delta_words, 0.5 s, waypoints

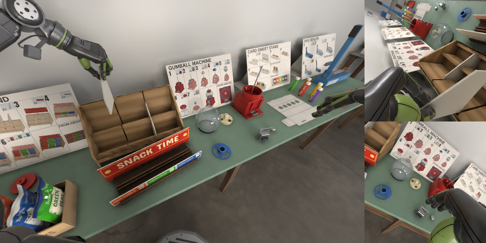R 374 246 219, -1 100 0, -31 0 95, 96, tips 15 -12 123, 21 106 124, 4 106 125, -13 107 122, -28 104 102. L -294 250 485, -12 94 31, -97 -4 -25, 0, tips 16 -36 125, 22 -50 125, 5 -51 123, -12 -47 122, -28 -49 109. Base. Head 9 45. Camera 582, 0 71 70, 100 0 0

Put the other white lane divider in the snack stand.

R right 0 tipaway 0 L right 10 down 111 near 15 tipaway 2 ccw 5 tipleft 2t501480493i499510496m500500500r501505497l500500500
